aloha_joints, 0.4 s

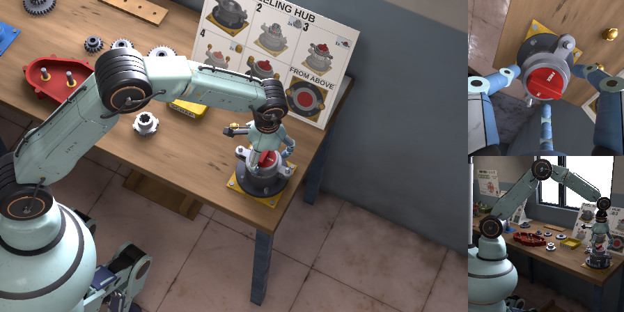R joints 42 31 86 9 56 -52, 394 -367 123, -1 0 -100, 100 9 0, 86, tips 0 -51 146, 45 26 147, -44 26 146. Torso joints 180. Base. Camera -426 -791 1834, 40 25 -88, 54 -84 1
[0.735, 0.537, 1.507, 0.154, 0.969, -0.908, 0.61, 0.000, -0.051, 0.146, 0.045, 0.026, 0.147, -0.044, 0.026, 0.146, 0.180, 0.000, 0.000, 0.000]

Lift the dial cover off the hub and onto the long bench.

[0.730, 0.558, 1.522, 0.156, 0.933, -0.910, 0.61, 0.000, -0.051, 0.146, 0.045, 0.026, 0.146, -0.045, 0.026, 0.146, 0.180, 0.000, 0.000, 0.000]
